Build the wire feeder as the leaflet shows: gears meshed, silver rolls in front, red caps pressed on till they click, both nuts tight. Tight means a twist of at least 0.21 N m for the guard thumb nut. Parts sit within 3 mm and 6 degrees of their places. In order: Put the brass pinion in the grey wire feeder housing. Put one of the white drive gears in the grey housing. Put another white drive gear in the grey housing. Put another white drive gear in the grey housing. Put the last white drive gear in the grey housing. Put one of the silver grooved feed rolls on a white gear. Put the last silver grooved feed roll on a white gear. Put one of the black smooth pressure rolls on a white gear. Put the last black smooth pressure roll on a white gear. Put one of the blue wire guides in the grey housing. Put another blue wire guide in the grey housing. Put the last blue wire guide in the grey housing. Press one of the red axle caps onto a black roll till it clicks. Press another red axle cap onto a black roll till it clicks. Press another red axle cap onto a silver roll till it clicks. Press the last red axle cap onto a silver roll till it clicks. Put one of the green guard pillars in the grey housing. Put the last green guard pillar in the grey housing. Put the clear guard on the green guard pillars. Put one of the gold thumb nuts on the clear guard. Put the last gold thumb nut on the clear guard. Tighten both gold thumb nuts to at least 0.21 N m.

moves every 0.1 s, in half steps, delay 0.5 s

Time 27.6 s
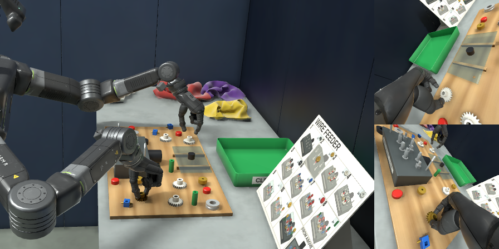C522 R480679566500600500568500573006t515532625i515563626m507544574r490540566l479539560e427643480 L515672671500600500408500540017t515476624i515431625m506456574r490460566l478461559e422652688

Rt501514496i502487496m500500497l501501498
Rm500500497r500500497l500500498
hold
R498496502m500500497r499501498l500500498
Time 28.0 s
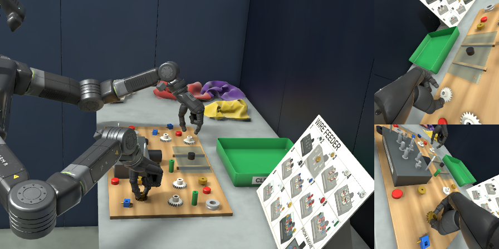C522 R480679566500600500568500573004t515533624i516561625m507544571r491540562l479539557e427643480 L515672671500600500408500540017t515476624i515431625m506456574r490460566l478461559e422652688

R498480502500498500500
R497458505500494500500m500500497r499501498l500501498
R494436519500490500500
R488426538500486500500e534474524
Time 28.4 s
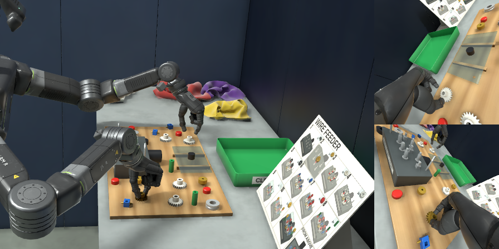C522 R480679567500600500568500573004t515534624i516560625m507544567r491540559l479540554e427643480 L515672671500600500408500540017t515476624i515431625m506456574r490460566l478461559e422652688

R480428563500486500500m500501499r500502499l500501499
R475436580500486500500
R470450594500486500500
R468460600500486500500
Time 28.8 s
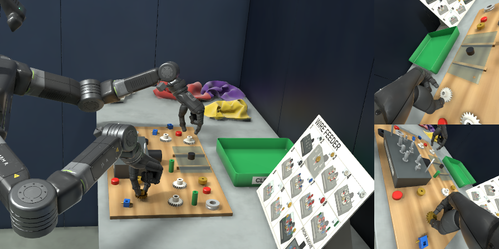C522 R480674567500600500566500575004t515534624i516560625m507544564r490541557l478541552e429641482 L515672671500600500408500540017t515476624i515431625m506456574r490460566l478461559e422652688

R466470601500486500500
R465476605502486500500
R463486605502486500500
R466494603500486500500e537490588
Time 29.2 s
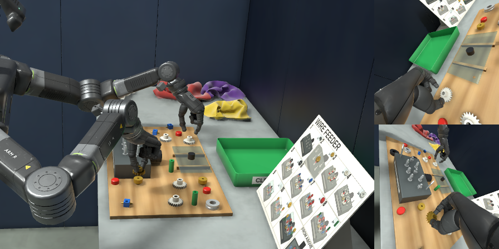C522 R476660580500600500558500581004t515534624i516560625m507545562r490542556l478542551e440637492 L515672671500600500408500539017t515476624i515431625m506456574r490460566l478461559e422652688

R470502592500486498500
R474508572500486498500
R482518545502488500500
R491522525502490500500
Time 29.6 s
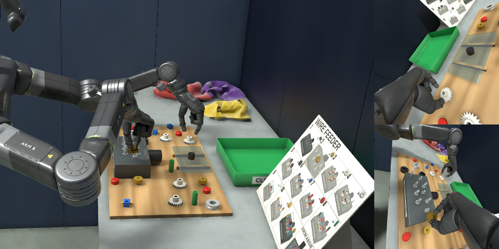C522 R469655601500600500550500587004t515534624i516560625m507545562r490543556l478542551e450636510 L515672671500600500408500540017t515476624i515431625m506456574r490460566l478461559e422652688

R496516509
hold
hold
hold
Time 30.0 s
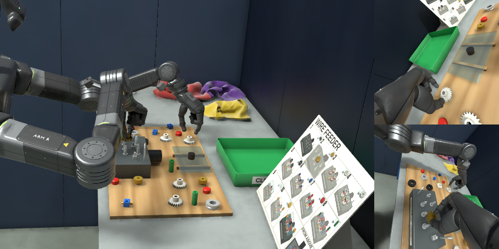C522 R463656619500600499541501591004t515534624i516561625m507545562r490543556l478542551e453635523 L515672671500600500408500540017t515476624i515431625m506456574r490460566l478461559e422652688

hold
R498498498
R499500496
hold
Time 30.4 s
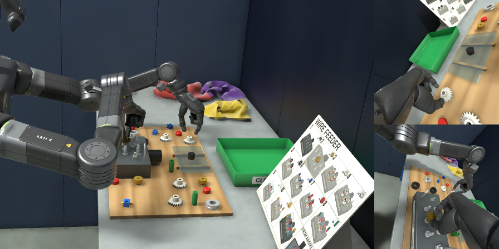C522 R462659621500600500538500592004t515534624i516561625m507545562r490543556l478542551e453637524 L515672671500600500408500540017t515476624i515431625m506456574r490460566l478461559e422652688

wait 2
R498496498500498500500 L497500497
R499496496500494500500 L497504495
R499500496500492500500 L497506495
R498504498 L497508495
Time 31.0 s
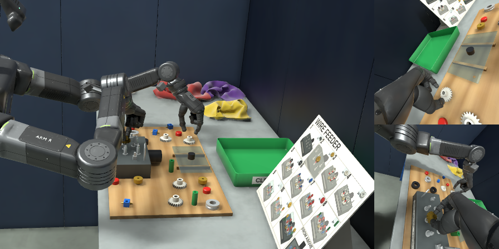C522 R462659621500600500538500592004t515534624i516561625m507545562r490543556l478542551e453637524 L515672671500600500408500540017t515476624i515431625m506456574r490460566l478461559e422652688

R498508498t502514495 L498508498
R498508498 L498508500
R498508498 L498508500
R498508500 L496508499
R496508499 L498508500
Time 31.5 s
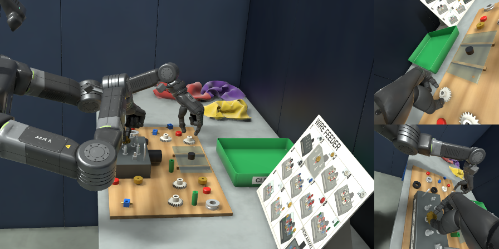C522 R462660620500600500534500594004t515534624i516561625m507545562r490543556l478542551e453638523 L515674671500600500408500539017t515476624i515431625m506456574r490460566l478461559e422653688

R496508499 L498508500
R498508500 L498508498
R498510500 L498508498
R498508498 L498506498
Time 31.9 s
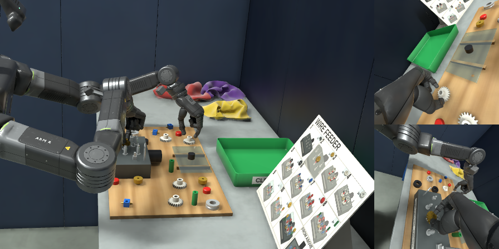C522 R462662620500600500534500594004t516534624i516561625m507545562r490543556l478542551e453639523 L515676671500600500408500540017t515476624i515431625m506456574r490460566l478461559e421654688

R498508498
R498506500
hold
hold
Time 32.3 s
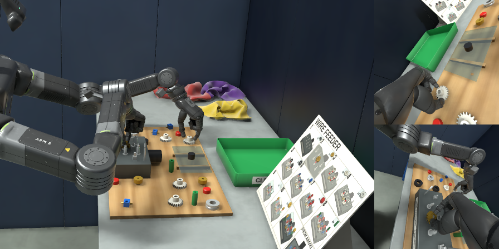C522 R462664620500600500534500594004t516534624i516561625m507545562r490543556l478542551e452640523 L515678671500600500408500540017t515476624i515431625m506456574r490460566l478461559e421655688

hold
hold
L498496498
hold
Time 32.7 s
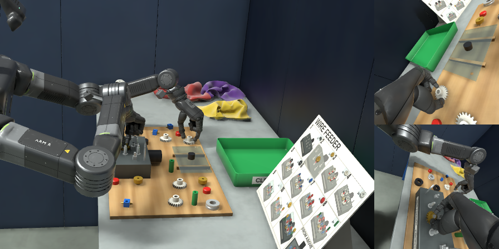C522 R462666620500600500534500594004t516534624i516561625m507545562r490543556l478542551e452641522 L515679670500600500408500540017t515476624i515431625m506456574r490460566l478461559e421656688

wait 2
Rt500507498i501493498 Lt500495500i500505500
Rt500501500i500499500
Rt500499500i500501500 Lt500495500i500506500
Rt500499500i500502500 Lt500496500i501506500
Rt500498500i500502500 Lt500496500i501506500
Rt500498500i500503500 Lt500496500i501506500
Rt500494500i500506500m500499504r500500503l500498503 Lt499500500i500502500
Rt500493500r500499504l500499503 Lt500495498i500507497m500500499r500500499
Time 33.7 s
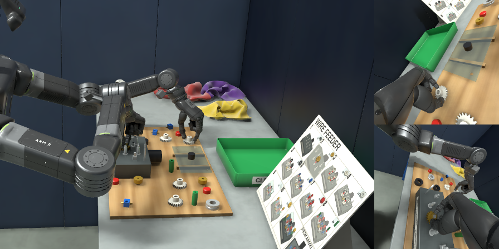C522 R462666620500600500534500594005t516533624i515561626m507545562r490543556l478542551e452641522 L515679670500600500408500540011t515472624i515435626m506456574r490460566l478461559e421655688

Ri500503500m499500506r500498507l501498506 Lt501489496i502511495m500500497r500500497l501500497
Rt500498500m499500506l501500504 Lt502485495i502513495
Rm499500506r500500504l500500503 Lm500500497r500500497
Rt500501500m500500502r500500502l500500502 Lm500500497r500500497l501499498
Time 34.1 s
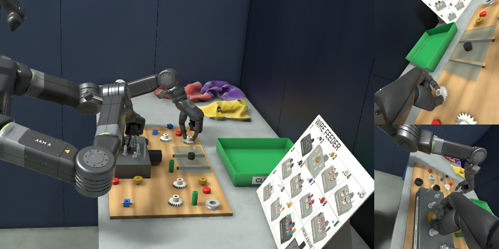C522 R462666620500600500534500594009t516531624i515564626m507545562r490543556l478542551e452641522 L515678670500600500408500540006t515469625i516440626m506456574r490460566l478461559e421655688

Rm500500502r500500502 Lm500500497l501499498
R498498498m500500502 Lm500500497r500500497l500499498
R498486498l501500501 L498488498
R498466498500502500500r500499501 L497470497m500500497r500499497l500500498
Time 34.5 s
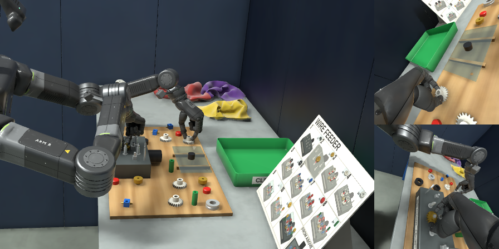C522 R462666620500600500534500594017t515525624i516569626m506544570r490541563l478540557e452641522 L515679670500600500408500540004t515468624i516442625m506456571r490460563l479461557e421656688

R510446490500504500500t499499500i499501500m500500501l500499501 L486448489500502500500
R530436476500508500500r500500501l500499501 L468436479m500500497r500499498l500499498
R552440458500510500500 L450436465500502500500
R573452444500510500500t500499500 L435442451m500499497r500499498l500499498
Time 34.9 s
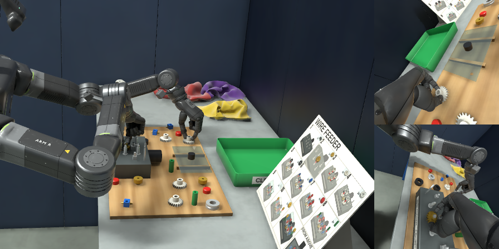C522 R462666620500600500534500594016t516526624i516569626m506544573r490541565l478540558e452641522 L515679670500600500408500540004t515468624i516441625m506456568r490460560l479460554e421655688

R588470433500508500500 L422450443500502502500
R591488429500508500500e489490463 L419456440
R593502430500510498500 L415464439500504502500r499498499
R592516432500510498500 L413470438
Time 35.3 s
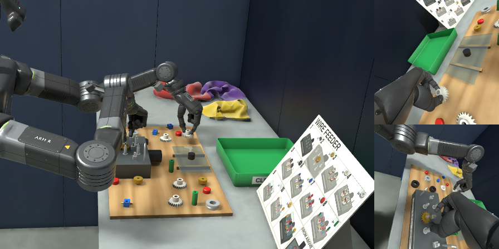C522 R466655617500600500538500592017t515525624i515569626m506544574r490540566l478539560e453635521 L511669668501600500408500540004t515468624i516441625m507456565r490459558l478459552e421654690

R588534435500510498500 L411476438
R581550437498510500500 L411478436500502502500e496510499
R564562448498510500500 L412482434e495494513
R544568466500510498500 L411486436500502502500e494474529
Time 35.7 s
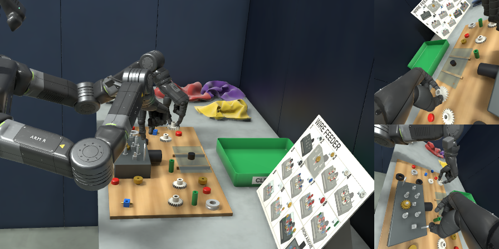C522 R485651604499600500544500590017t515524624i515570626m506544574r490540566l479539560e451633513 L496659656501600500409500541005t515468624i516441625m507455563r490458556l478458551e417657692

R522564482500508498500 L416494441500502502500e494464536
R508554493500506498500 L427500450500504502500e497472524
R500534498500504498500 L445508462e496482518
L465518474e493492515
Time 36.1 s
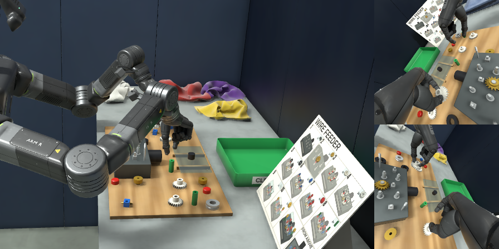C522 R503659592499600500550500587017t515524624i515570626m506544574r490540566l479539560e449637510 L479655643501600500410501543005t515468624i516441625m507455562r490457556l478458551e416659693

L482520488
L493510496
hold
hold
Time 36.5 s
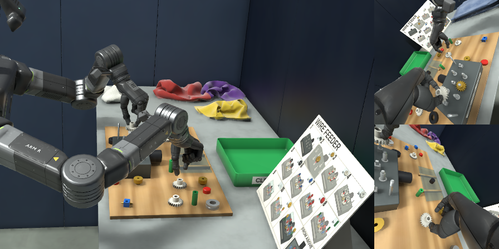C522 R507671588500600500554500584017t515524624i515570626m506544574r490540566l479539560e448642508 L464654632500600501410500544005t515468624i516441625m507455562r490457556l478458551e415653698

hold
hold
R498498502
hold
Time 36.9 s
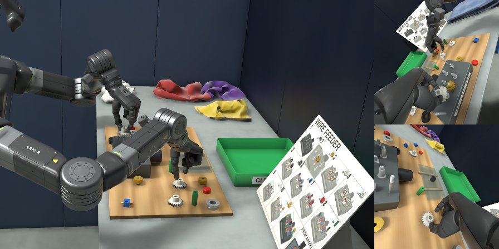C522 R507672588500600500555499584017t515524624i515570626m506544574r490540566l479539560e447642508 L461657629500600500410500544005t515468624i516441625m507455562r490457556l478458551e414654699

hold
R498500502
R498504502
R498506502 L500500502
R498508500 L500504502
R498508500 L498508502
R498508500 L498510500
R498508500 L498508500
R498508500 L498508500
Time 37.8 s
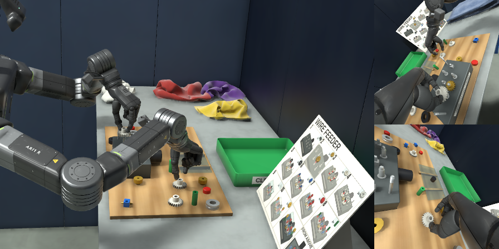C522 R507673588500600500555499584017t515524624i515570626m506544574r490540566l479539560e447643508 L461657629500600500410500545005t515468624i516441625m507455562r490457556l478458551e414654699

R498508502 L498508500
R498508502 L498508500
R498508502 L498508502
R498508500 L498510502
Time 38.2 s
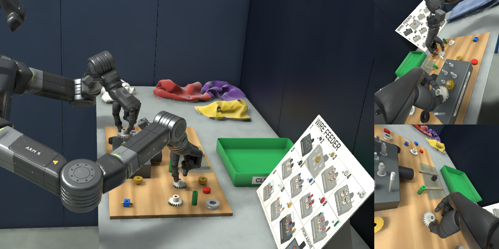C522 R507675588500600500555500584017t515524624i515570626m506544574r490540566l479539560e447644508 L461659629500600500410500545005t515468624i516441625m507455562r490457556l478458551e413655700

R498506500 L498510500
L498508500
L498508500
L498508500
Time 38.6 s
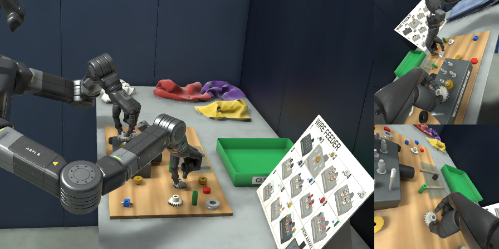C522 R507677589500600500555499584017t515524624i515570626m506544574r490540566l479539560e447645508 L461661629500600500410500545005t515468624i516441625m507455562r490457556l478458551e412656700

L498508500
L498508500
L498508500
hold
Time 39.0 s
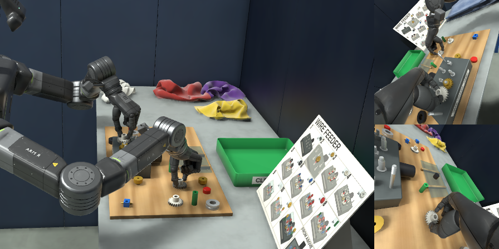C522 R507679589500600500555499584017t515524624i515570626m506544574r490540566l479539560e447645508 L461663629500600500410500545005t515468624i516441625m507455562r490457556l478458551e411657700

hold
hold
Rt500505500i500494500 Lt500494498i501507498
Lt500499500i500501500
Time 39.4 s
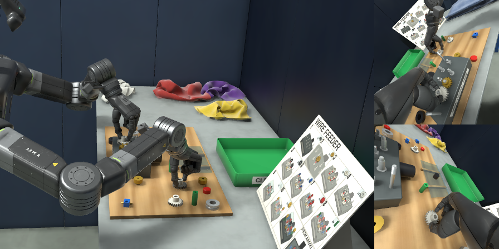C522 R507679589500600500555499584017t515524624i515570626m506544574r490540566l479539560e447645508 L461665629500600500410500544005t515468624i516441625m507455562r490457556l478458551e410659700

Rt500505500i500494500 Lt500501500i500499500
Rt500504500i501494500 Lt500501500i500498500
Rt500504500i501494500 Lt501502500i500498500
Rt500504500i501494500 Lt500503500i499497500
Rt500499500i501493500 Lt500505500i499493500m500501504r500502504l500501503
